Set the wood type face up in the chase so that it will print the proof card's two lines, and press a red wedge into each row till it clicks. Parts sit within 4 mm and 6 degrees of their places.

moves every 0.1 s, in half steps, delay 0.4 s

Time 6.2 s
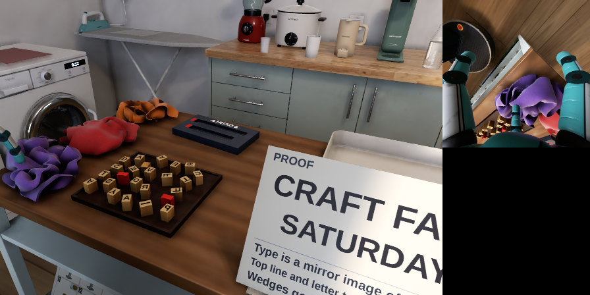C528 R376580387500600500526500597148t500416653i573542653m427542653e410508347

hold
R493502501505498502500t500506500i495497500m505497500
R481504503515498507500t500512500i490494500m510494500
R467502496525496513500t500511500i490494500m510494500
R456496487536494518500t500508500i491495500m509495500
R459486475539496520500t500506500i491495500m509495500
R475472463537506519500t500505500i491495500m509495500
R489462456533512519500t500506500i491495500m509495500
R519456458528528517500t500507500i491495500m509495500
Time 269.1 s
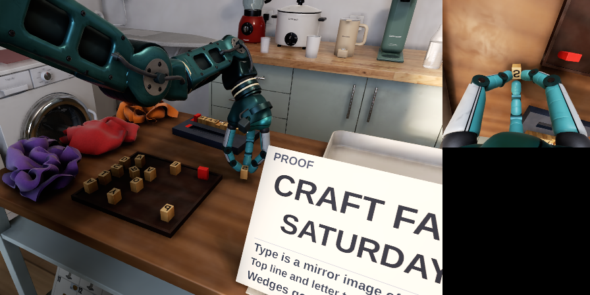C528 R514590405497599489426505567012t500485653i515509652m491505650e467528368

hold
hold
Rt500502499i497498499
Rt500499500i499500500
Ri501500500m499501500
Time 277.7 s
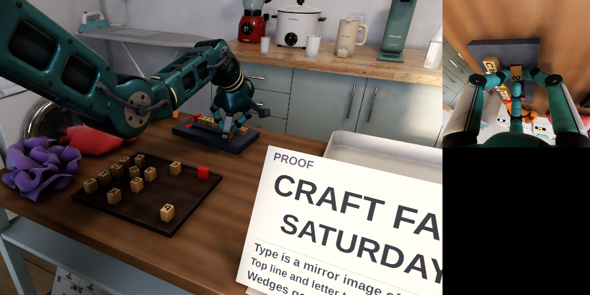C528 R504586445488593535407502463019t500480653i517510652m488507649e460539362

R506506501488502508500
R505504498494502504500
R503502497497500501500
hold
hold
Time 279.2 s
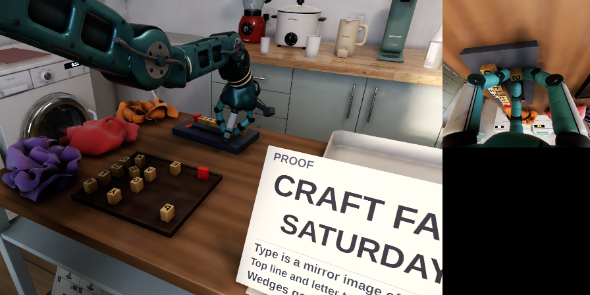C528 R505588445479596519408487464021t500478653i519511652m488507649e467523372

R472466485510540517500
R451482472516566529500t500501500m497502501
R437492461520582538500
R426494454523588541500
R422492454527590543500
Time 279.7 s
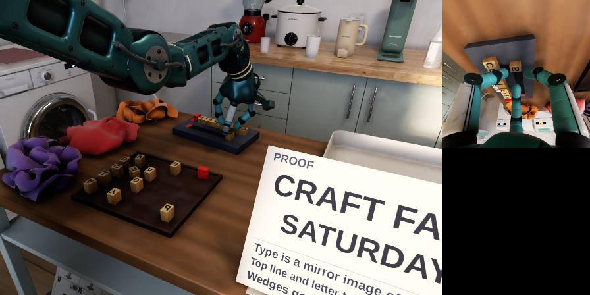C528 R504582445478595522406486468030t500475653i522512653m482510651e466525371

R421490456531588544500
R422490454533586548500
R421490451534584552500
R423490448533580554500
R422490445531578558500
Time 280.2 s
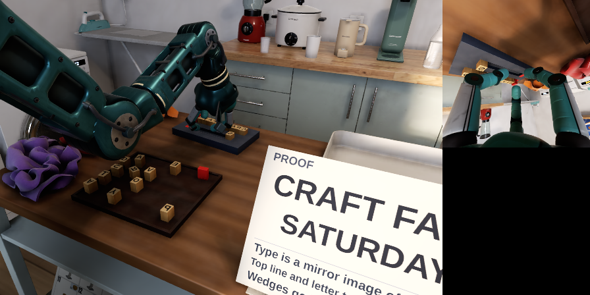C528 R488578437478580557415456529032t500476653i522512653m479512652e455547355

R425492442526576560500
R429494439520572562500
R431498438516570562500
R432500437511568564500
R435500436505566566500
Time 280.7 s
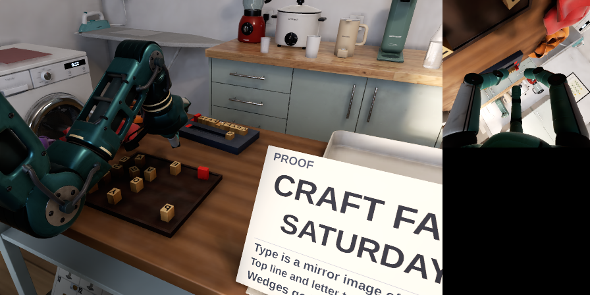C528 R468574424504553585479418553032t500476653i522512653m479512652e439561332

R435502434499566565500
R434508433493564565500
R433512430487562562500
R437514430481558557500
R442516434480550550500
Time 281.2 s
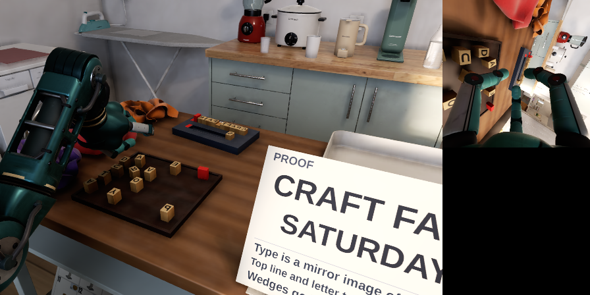C528 R452572409528551581548419534032t500476653i522512653m479512652e430565313

R454516446481538537500
R469514462485526524500
R483512479492512514500
R494510493498504505500
hold
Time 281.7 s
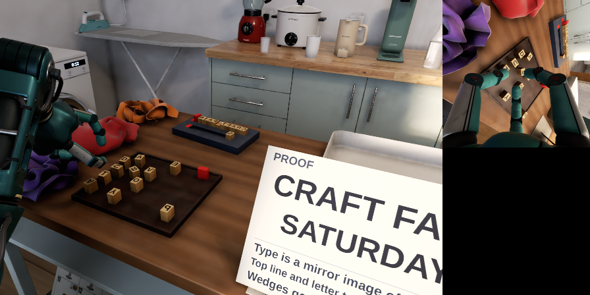C528 R435576389534578553593463495032t500476653i522512653m479512652e428565305

R502504501
hold
hold
hold
R505506509
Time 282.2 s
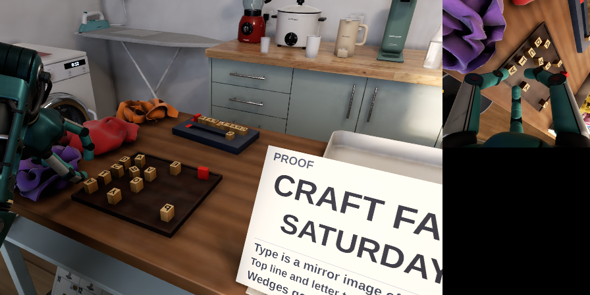C528 R430578383530585544595474486032t500476653i522512653m479512652e428565303

R512512518
R514518524
R513522521
R509526515
R506526507
R502526501
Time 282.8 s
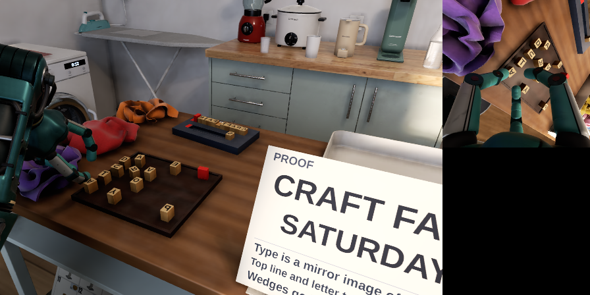C528 R431580385530585544595473486032t500476653i522512653m479512652e428565304

R500522500
R500516500
R500510500
hold
hold
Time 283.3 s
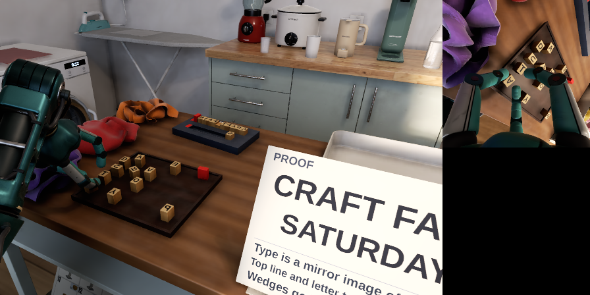C528 R433586388530585544595473486032t500476653i522512653m479512652e428565303

hold
Rt500505500i495497500m504498501
Ri491495500m508495501
Rt500505500i495497500m504498500
Rt500505500i495497500m505497500
Rt500501499i499499499m502499499
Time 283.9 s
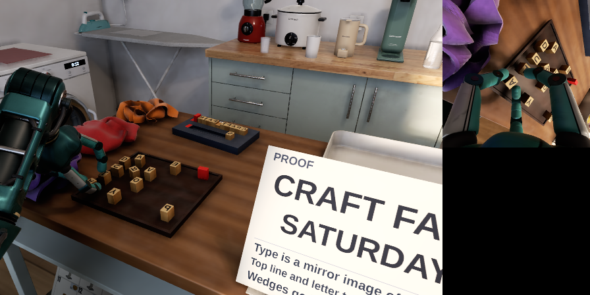C528 R433589388530585544595473486032t500476653i522512653m479512652e428565302

Rt500503498i495497497m506496497
Rt500504498i494496497m508496496
Rm506496497
R500498500
R500492500m505497498
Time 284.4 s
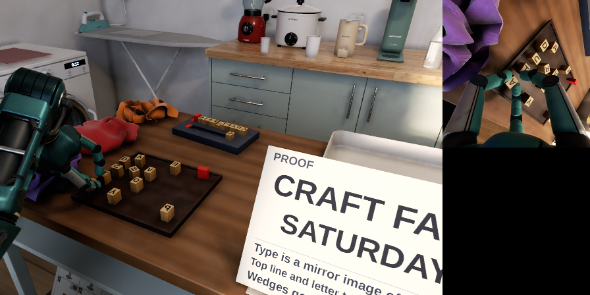C528 R433589388530585544595473486017t500482652i514508652m485508653e428565302

R500480500
R500464500
R504454511502494496500
R509450528508484488500
R518456552517468477500
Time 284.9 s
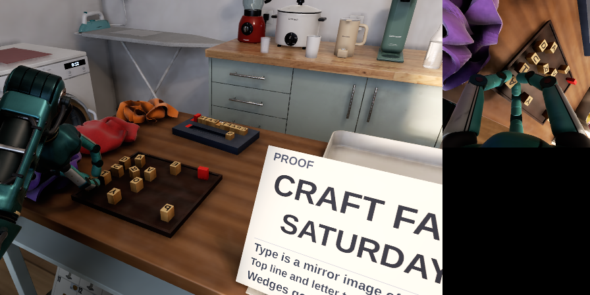C528 R433587388530585544595473486011t500482652i508505650m487508652e428565302

R528468578523448462500
R533478587526434452500
R533484583524428447500
R529488572520426445500
R527492562516426444500
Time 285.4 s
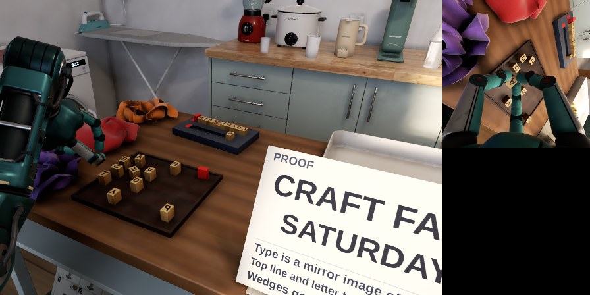C528 R436576396531577556593463499011t500482652i508505650m487508652e429565311

R526494555513428442500m504496498
R525498551507428440500m504496498
R527500547503426440500m504496497
R529504544497424439500m504496497
R531506538492424439500m504496498
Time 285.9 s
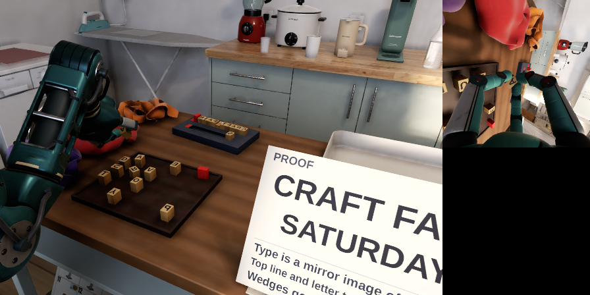C528 R444571417514552584551423538011t500482652i508505650m487508652e431564320

R534508533485424441500m504496498
R534510526478422442500m504496498
R536510518471422443500m504495498
R535510509464422449500m504495498
R533508500458422453500m504495498
